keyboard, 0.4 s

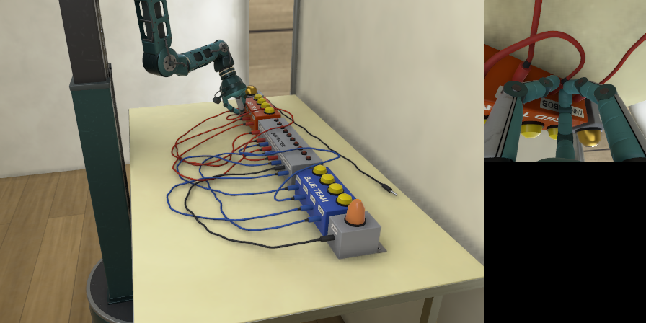R -17 587 1597, 20 93 31, -38 -22 90, 4, tips 0 -17 153, 5 3 149, -6 4 150. Base. Camera 1417, 0 45 89, 100 1 0

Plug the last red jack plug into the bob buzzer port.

> a11 f4 s6 z24
